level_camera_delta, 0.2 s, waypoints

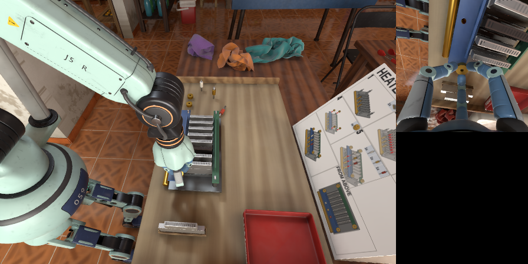R -67 473 250, 1 100 -1, 95 -1 -31, 21, tips 0 -18 147, 15 10 147, -16 9 147. Base. Camera 566, -3 77 64, 100 3 0

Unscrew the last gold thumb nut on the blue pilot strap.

R500500500500461501484t500507497i493495496m509496496 B500500500
